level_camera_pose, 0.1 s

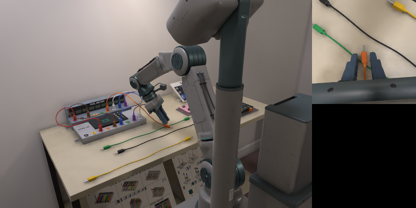R 21 531 1063, 51 85 -16, -29 -1 -96, 22. Base. Camera 570, -2 39 92, 100 5 0
R505633516551585484471499404022 B500500500

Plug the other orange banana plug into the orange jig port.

R506636516551585484471499404022
